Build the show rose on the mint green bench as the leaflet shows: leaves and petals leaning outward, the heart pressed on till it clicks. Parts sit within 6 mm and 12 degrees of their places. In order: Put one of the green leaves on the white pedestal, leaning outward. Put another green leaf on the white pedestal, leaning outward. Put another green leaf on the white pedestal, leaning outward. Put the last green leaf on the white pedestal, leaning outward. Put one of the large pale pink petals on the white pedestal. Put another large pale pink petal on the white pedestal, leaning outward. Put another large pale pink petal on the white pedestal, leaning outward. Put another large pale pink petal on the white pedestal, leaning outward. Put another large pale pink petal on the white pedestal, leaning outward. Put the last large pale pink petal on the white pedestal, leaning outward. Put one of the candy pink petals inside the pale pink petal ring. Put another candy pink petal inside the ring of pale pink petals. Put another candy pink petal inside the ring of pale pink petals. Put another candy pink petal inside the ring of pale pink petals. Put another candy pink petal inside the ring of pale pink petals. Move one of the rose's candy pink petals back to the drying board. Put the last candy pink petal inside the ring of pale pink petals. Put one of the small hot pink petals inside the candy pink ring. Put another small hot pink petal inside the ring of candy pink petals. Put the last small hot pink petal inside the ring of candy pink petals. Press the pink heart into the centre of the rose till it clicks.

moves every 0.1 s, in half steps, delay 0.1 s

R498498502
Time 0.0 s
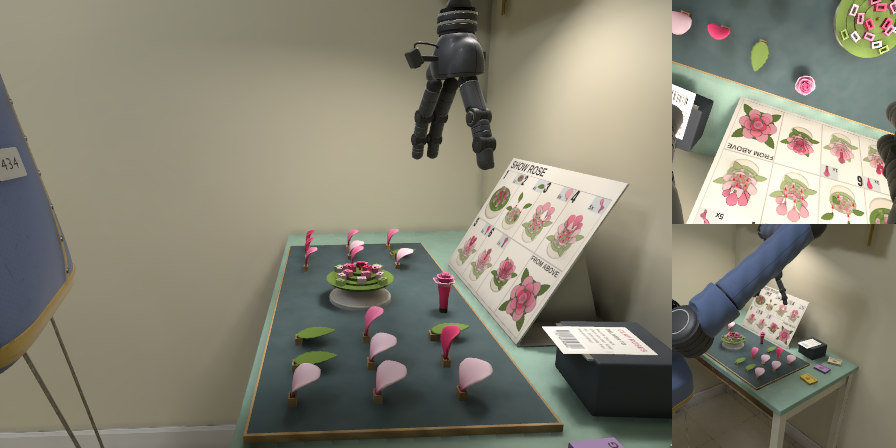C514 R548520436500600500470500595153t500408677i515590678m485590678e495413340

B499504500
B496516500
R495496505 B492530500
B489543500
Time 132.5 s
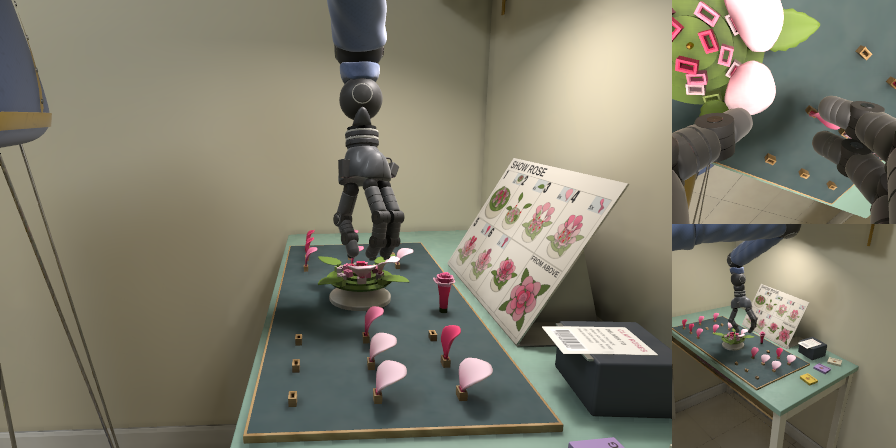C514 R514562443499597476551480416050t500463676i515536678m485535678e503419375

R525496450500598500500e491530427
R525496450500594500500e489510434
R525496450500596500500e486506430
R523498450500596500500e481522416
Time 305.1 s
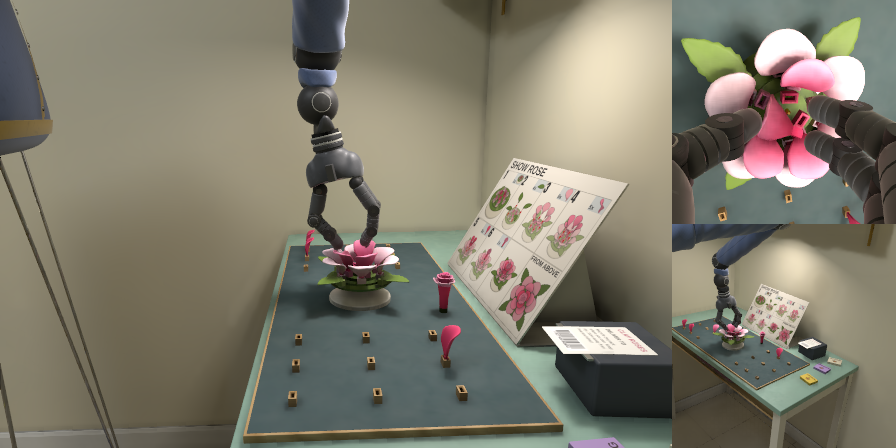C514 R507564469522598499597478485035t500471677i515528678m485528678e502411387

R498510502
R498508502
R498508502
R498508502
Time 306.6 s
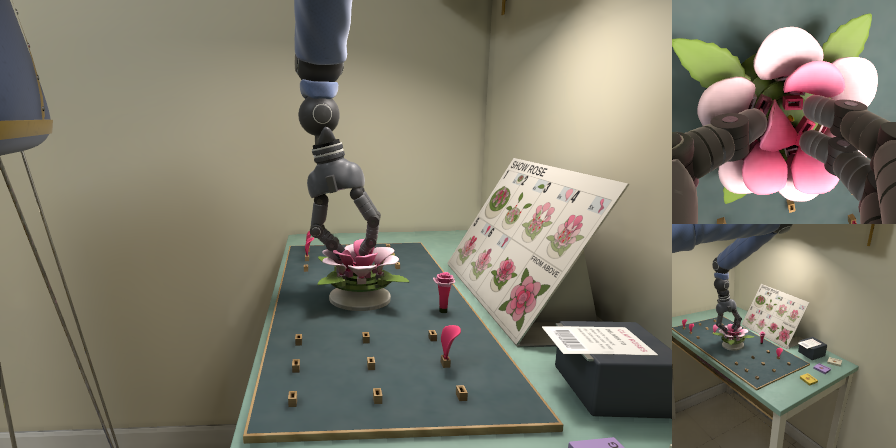C514 R508569468522598499596478485026t500476677i515523678m485524678e503415388

R502498498t500506498i500495498m500495498
R502498498t500501500i500499500m500499500
R502498498t500502500i500498500m500498500
R502498498t500499501i500501501m500501501
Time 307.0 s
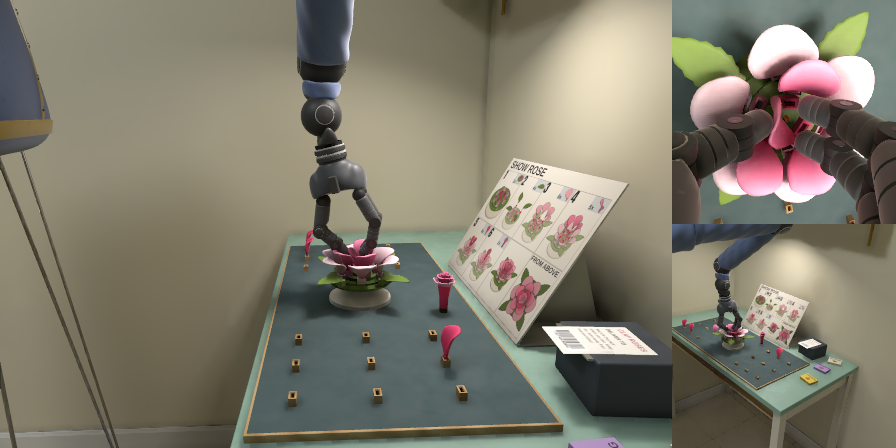C514 R509569468522598499596478485018t500480675i515520677m485520677e503415387

R502498500t500498501
R500498500t500498501
hold
hold
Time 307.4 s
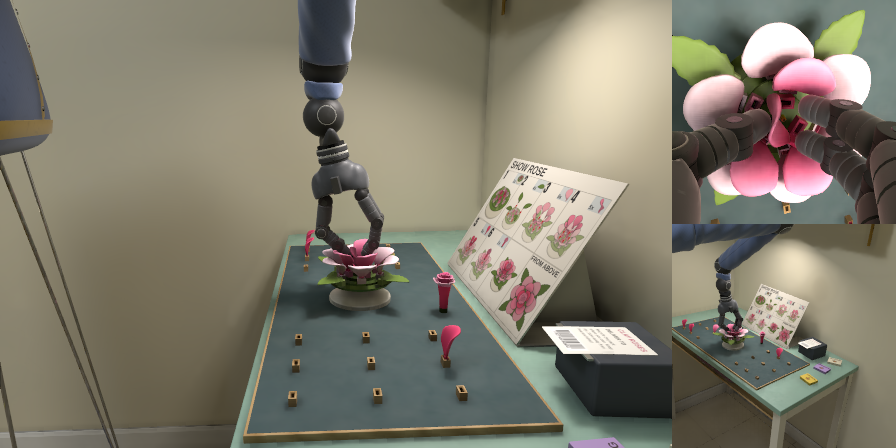C514 R510569468522598499596478485020t500478677i515520678m485520678e503416387

R498498502i500501500
hold
R498498502500500502500t500502499i500499500
R496500501501500504500t500505498i500497499m500497499
R496504501501500506500t500501500i500500501m500501500
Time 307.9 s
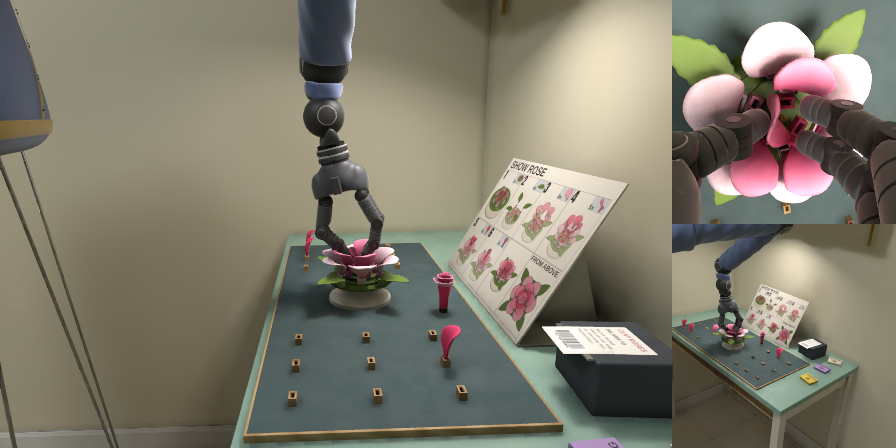C514 R510570468521598499597479485021t500478677i515521678m485520678e503416387

R496504501501500506500t500502500i500499500m500498500
R496504501501500506500t500504499i500497499m500497499
R496502501501500504500t500502501i500497500m500498501
R494500501t500501500i500498500m500499500
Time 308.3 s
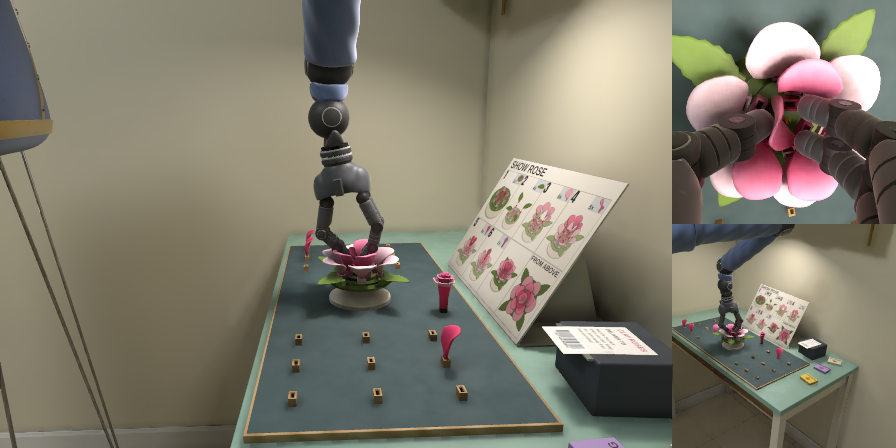C514 R509571468517599500597483484016t500481676i515519678m485519678e503417385

R496498501500500502500t500503499i500497499m500498499
Rt500499500i500499500m500499500
hold
Rt500498501i500502501m500502501
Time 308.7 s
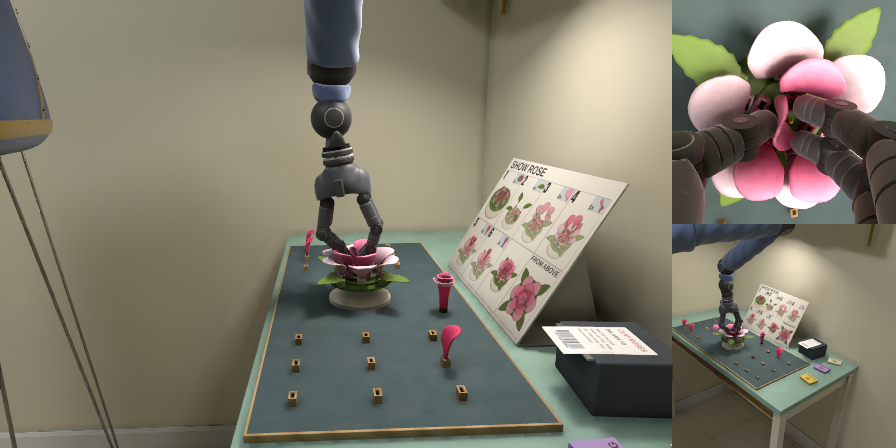C514 R509571468515599500598485484010t500484675i515516677m485517677e503417385

Rt500503500i500499500m500499500
Rt500500501i500500501m500499500
Rt500499500m500499500
hold
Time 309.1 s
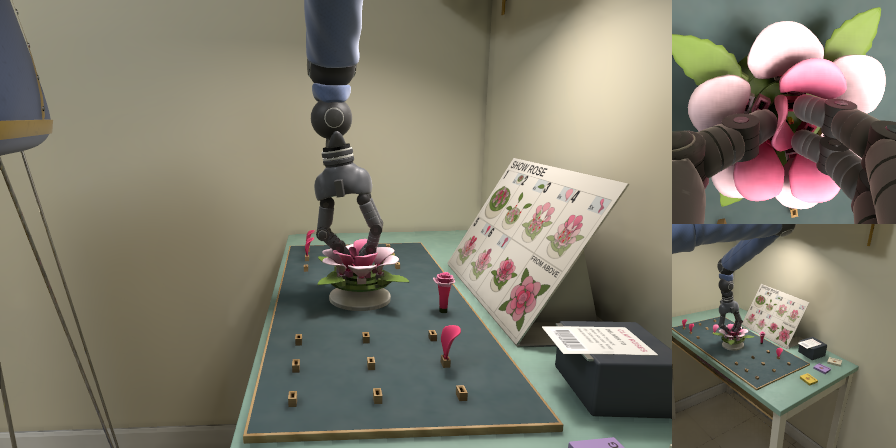C514 R509571468515599500598485484011t500484676i515516678m485517678e503417385

Rt500499500
Ri500500499
hold
hold
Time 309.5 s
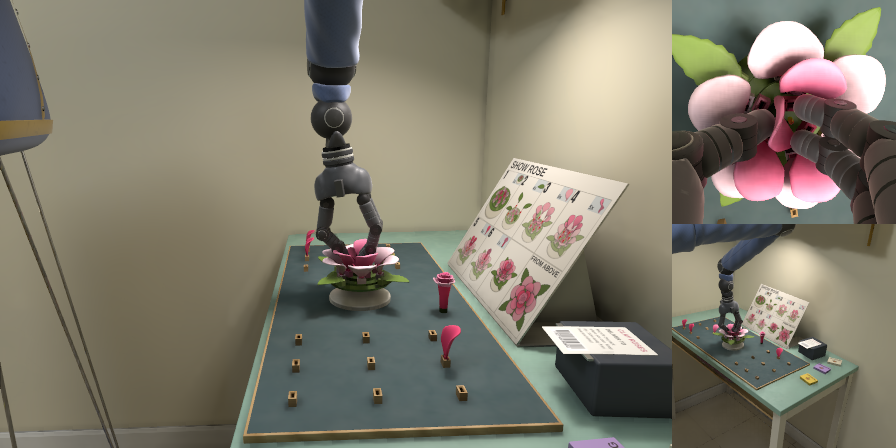C514 R509571468515599500598485484013t500482676i515517679m485517678e503417385

hold
Rt500505500i500496500m500496500
hold
Rt500505500i500496500m500496500
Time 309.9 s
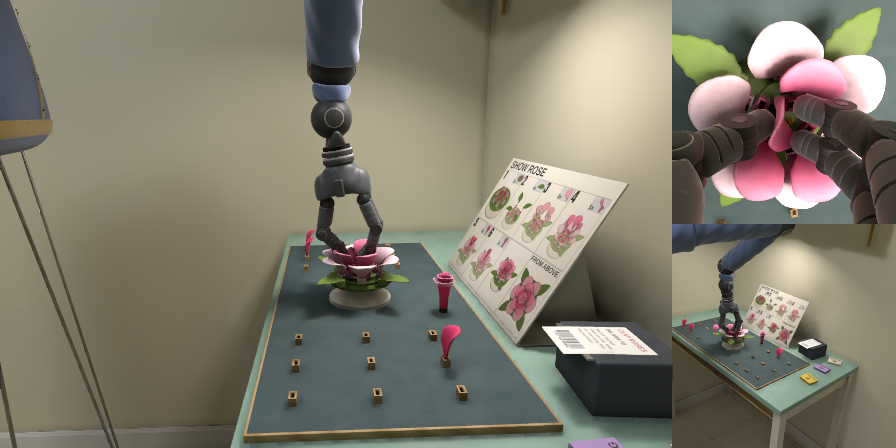C514 R509571468515599500598485484011t500483677i515516678m485516678e503417385

Rt500500499i500496500m500501500
Rt500499500i500496500
Ri500496500
Ri500495500
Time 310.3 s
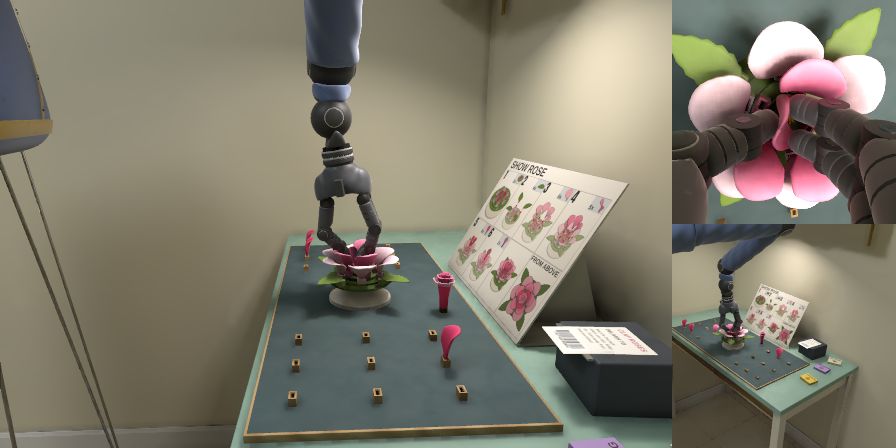C514 R509571468515599500598485485006t500485677i515511678m485515678e503417385

Rt500503498i500499499m500497499
Rt500507497i500498498m500495498
Rt500508497m500494498
Rt500506498i500497499
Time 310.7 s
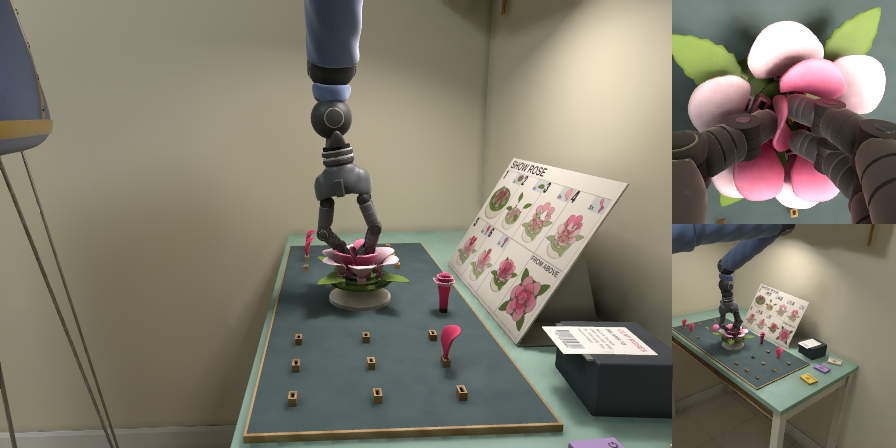C514 R509571468515599500598485484004t500485676i515509678m485514678e503417385

Ri500496499
hold
Ri500495498
hold
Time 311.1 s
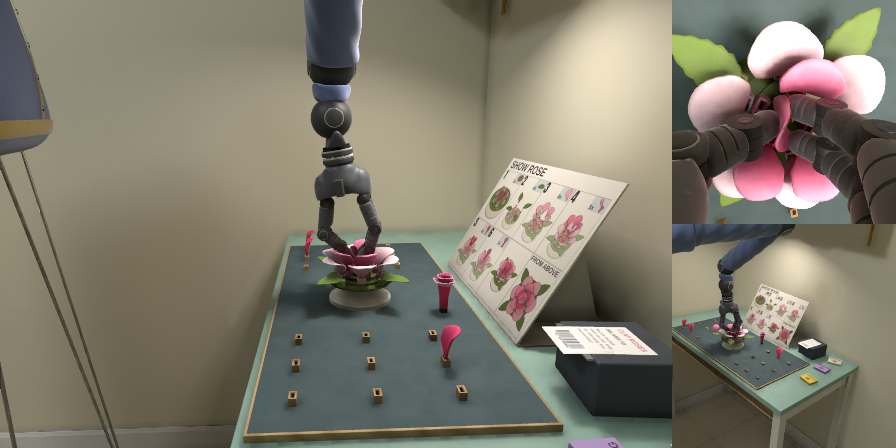C514 R509571468515599500598485484003t500487676i515510678m485514677e503417385

hold
hold
R496496501
R496492501
R498488502
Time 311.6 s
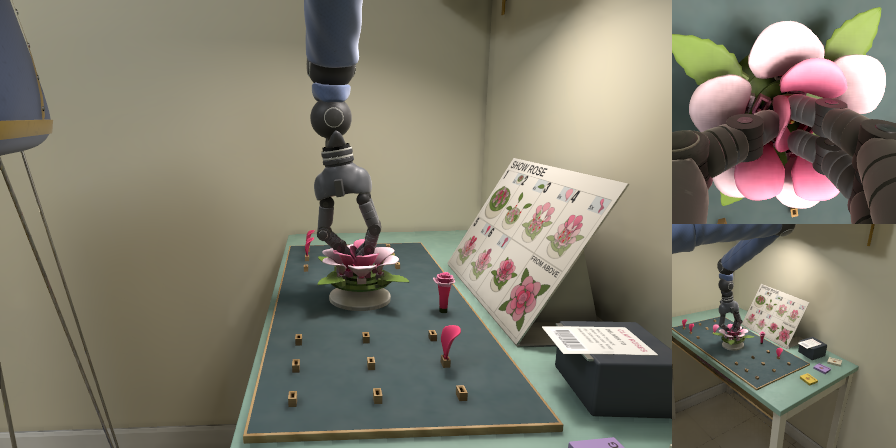C514 R509571468515599500598485484003t500487676i515510678m485514677e503417385

R497486503
R497484503
R497482503
R497480503
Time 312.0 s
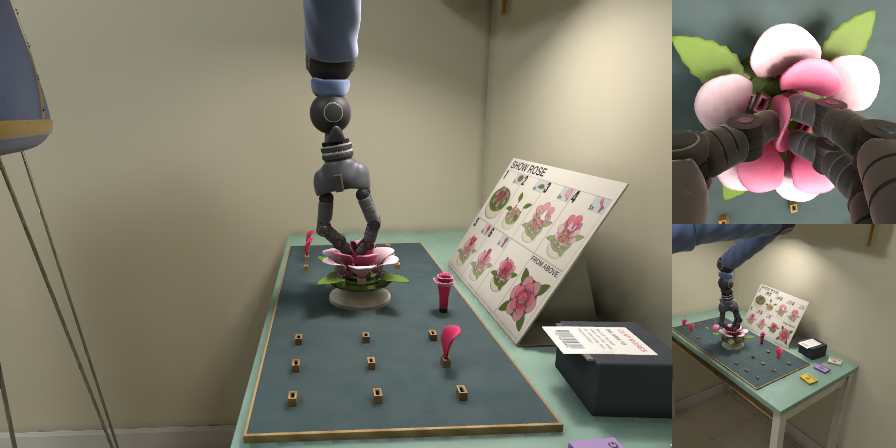C514 R509568468515599500598485484003t500487676i515510678m485514677e503416384

R495482503
R495488503
R498494502
hold
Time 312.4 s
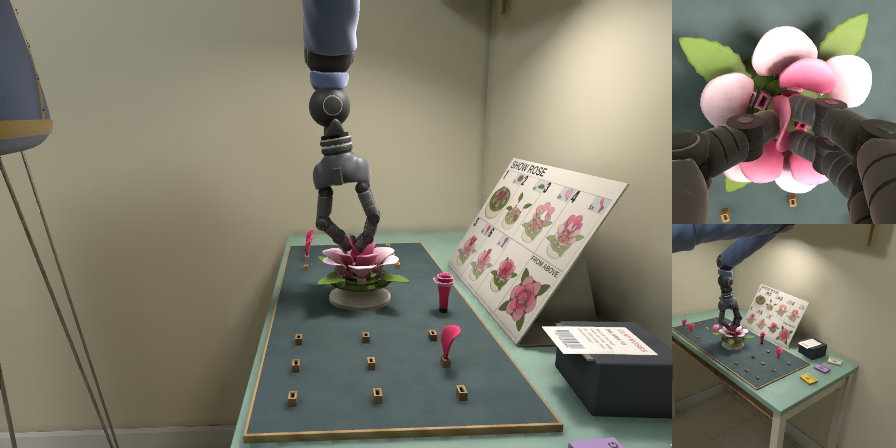C514 R508566468515599500598485484003t500487676i515510678m485514677e502414384

hold
hold
R495494503
R495488503
R495480503e498486500
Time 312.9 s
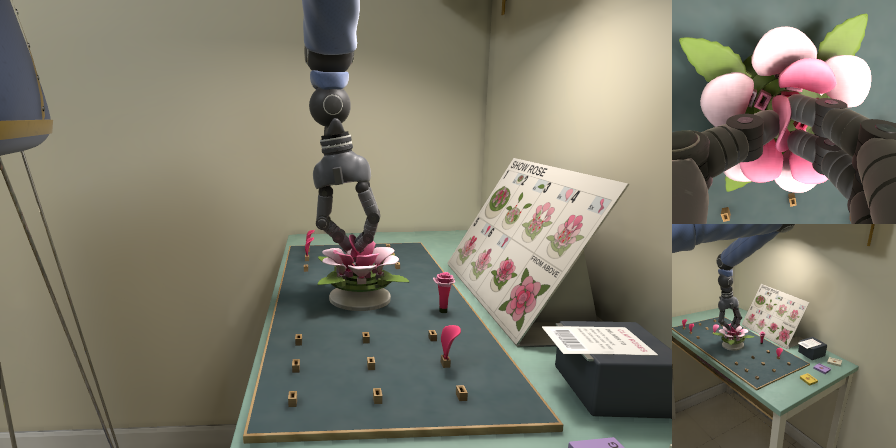C514 R508565468515599500598485484003t500487676i515510678m485514677e502414384

R495470503500502500500
R497454503500508502500
R498444500499516506500
R496450483498524510500
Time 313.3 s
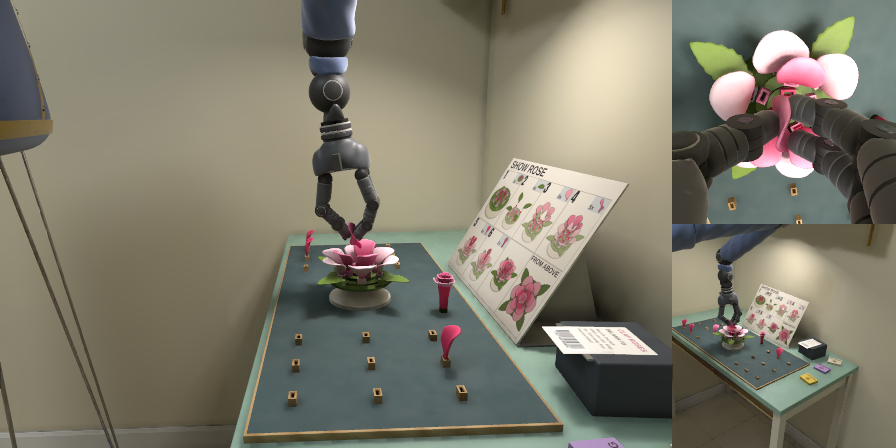C514 R508558469514599499597486480003t500487676i515510678m485514677e502409383

R493462466498532510500
R492480453500534510500
R491494447499536512500
R490502443501536513500
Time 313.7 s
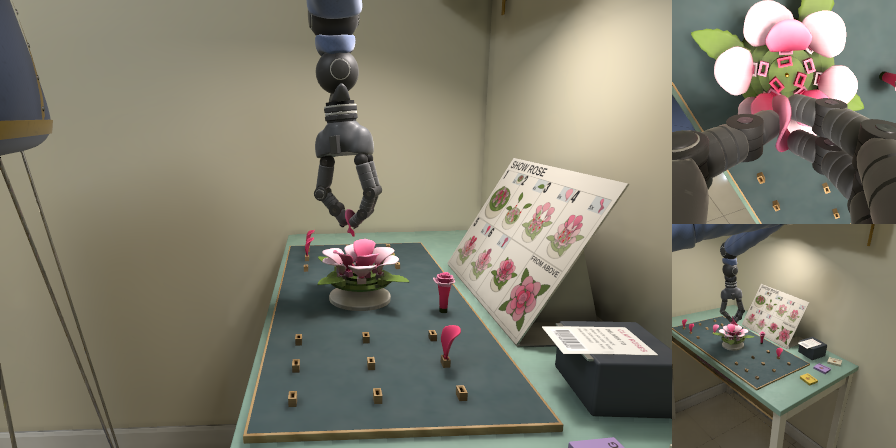C514 R507552461506600497591493459003t500487676i515510678m485514677e500405375

R490500443502536511500e492512431
R490500443502536509500
R489498445502536509500
R490500443504534511500
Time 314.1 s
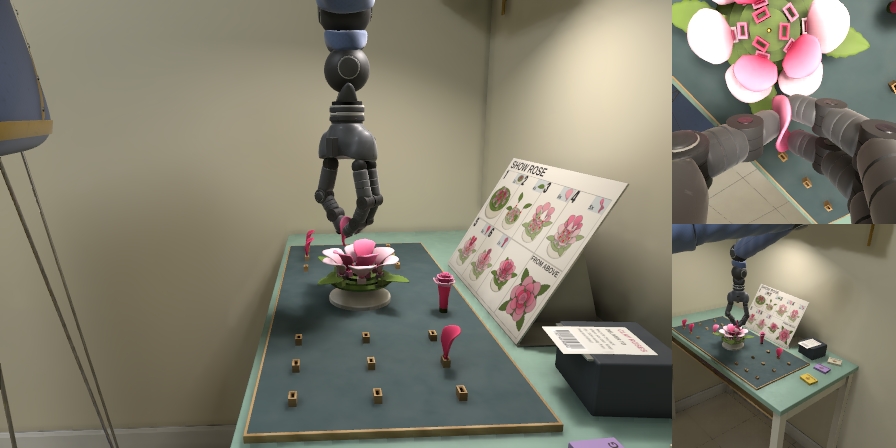C514 R505552448498600498576501436003t500487676i515510678m485514677e499408361

R490500443504534511500
R488500442504536509500
R488500442507536508500
R490500441507536508500e468518409
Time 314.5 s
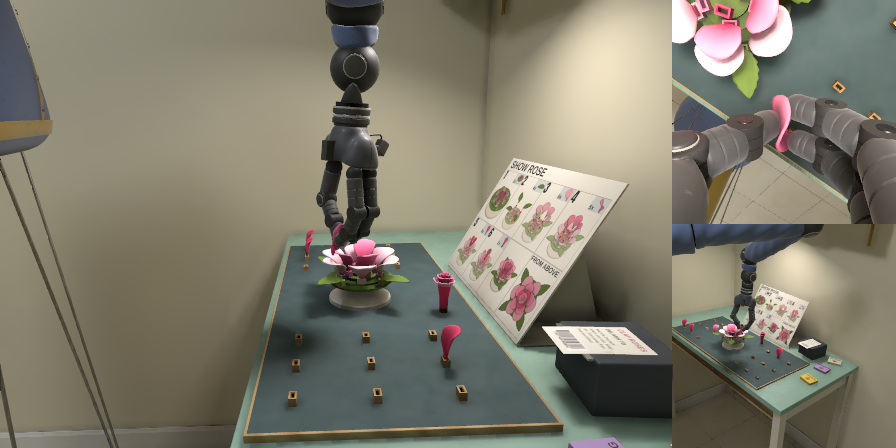C514 R503553435491600503556508418003t500487676i515510678m485514677e495412343

R490500441507534508500e465516415
R488500442507534508500
R488502442509536508500
R489510447509536508500
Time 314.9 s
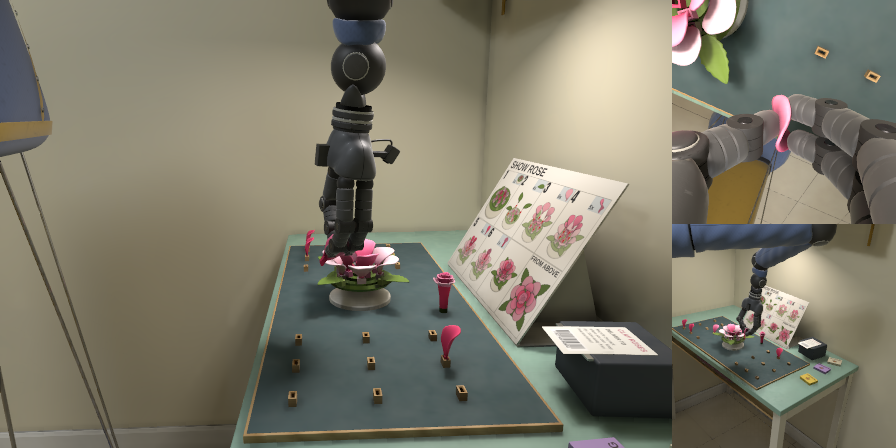C514 R501553423487599512533515407003t500487676i515510678m485514677e487415324

R489524455509534506500
R492548472509534504500
R495568485511532504500e475554456
R495582493511532504500e482556470
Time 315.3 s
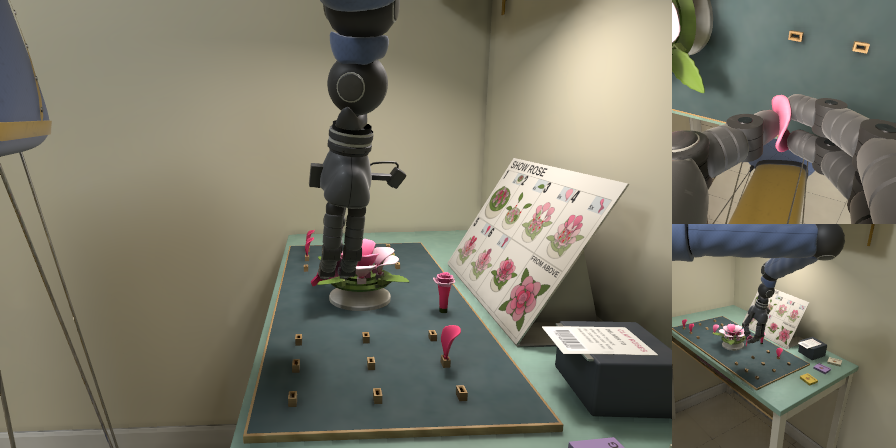C514 R499561415487597522507523403003t500487676i515510678m485514677e478423308

R497584497512530502500
R496580499510524502500
R496572499508518500500
R498552502506510499500
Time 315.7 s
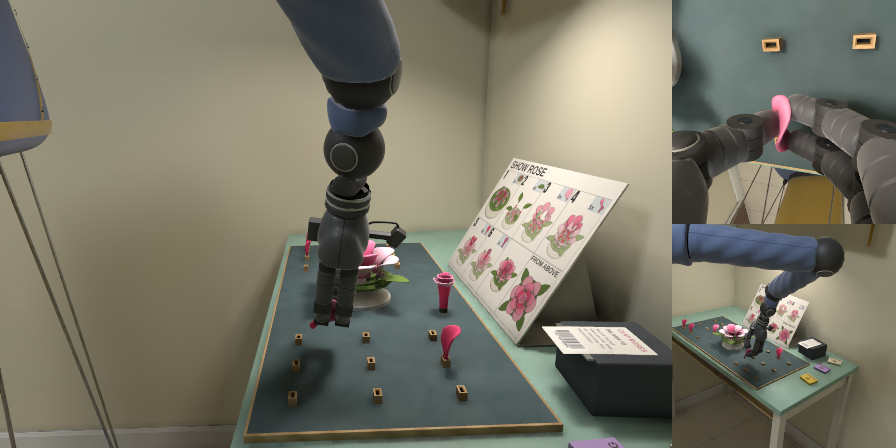C514 R499579414489594531487529405003t500487676i515510678m485514677e476435304

R498532502502504498500
R500516502
R497506503
R496502501
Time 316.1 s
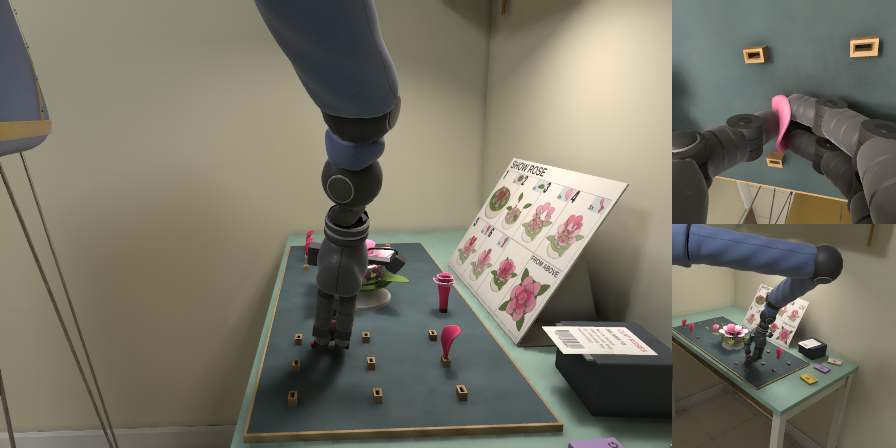C514 R499586414490594533484531406003t500487676i515510678m485514677e475441304

R496498501500500498500
hold
hold
R500500502
